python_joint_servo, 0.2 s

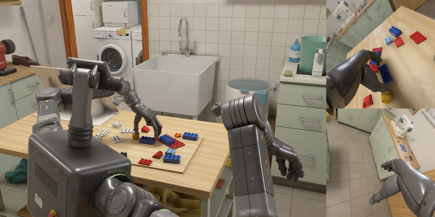R joints 146 89 -78 122 95 -111 42, 330 -406 232, 0 0 -100, 98 -20 0, 96, tips 15 -12 123, 21 106 124, 4 106 125, -13 107 122, -28 104 102. L joints 117 69 -99 100 116 -63 -34, 503 291 51, 0 0 -100, -50 87 0, 74, tips 15 -2 124, 24 -91 125, 6 -91 125, -10 -40 66, -21 -39 60. Torso joints 167. Base. Camera -296 -776 687, 60 71 -36, 76 -65 -3
right.servo_j([2.544, 1.551, -1.369, 2.134, 1.665, -1.929, 0.741])
right.gripper.move(0.096)
right.move_thumb(0.015, -0.012, 0.123)
right.move_index(0.021, 0.106, 0.124)
right.move_middle(0.004, 0.106, 0.125)
right.move_ring(-0.013, 0.107, 0.122)
right.move_little(-0.028, 0.104, 0.102)
left.servo_j([2.040, 1.213, -1.734, 1.743, 2.024, -1.098, -0.596])
left.gripper.move(0.074)
left.move_thumb(0.015, -0.002, 0.124)
left.move_index(0.024, -0.091, 0.125)
left.move_middle(0.006, -0.091, 0.125)
left.move_ring(-0.010, -0.040, 0.066)
left.move_little(-0.021, -0.039, 0.060)
torso.move(0.167)
base.move(0.000, 0.000, 0.000)

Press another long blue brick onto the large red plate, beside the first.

left.servo_j([2.033, 1.214, -1.735, 1.743, 2.026, -1.094, -0.600])
left.gripper.move(0.073)
left.move_ring(-0.010, -0.041, 0.066)
